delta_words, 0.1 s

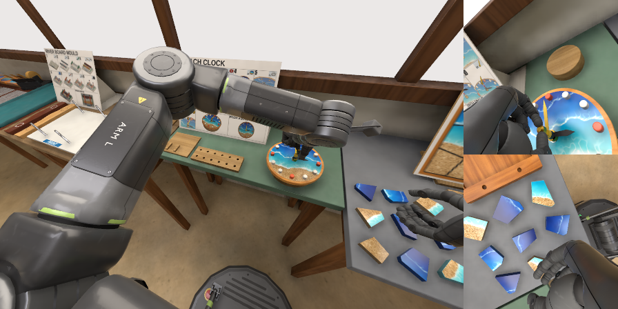R 381 353 146, -6 61 79, 4 79 -61, 20, tips 15 30 125, 21 65 125, 4 65 125, -13 65 121, -27 67 109. L 184 390 335, -1 100 0, -3 0 -100, 1, tips 18 -34 106, 18 -58 108, 6 -44 66, -10 -42 59, -22 -41 53. Base. Camera 1253, -5 75 66, 100 7 0

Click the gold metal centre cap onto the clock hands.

R left 1 open 1t500500500m500500500r500500500l500500500 L down 2 near 1 tipaway 0 close 1t501498499i500503499m500500501r500500500l501501501 B500500500
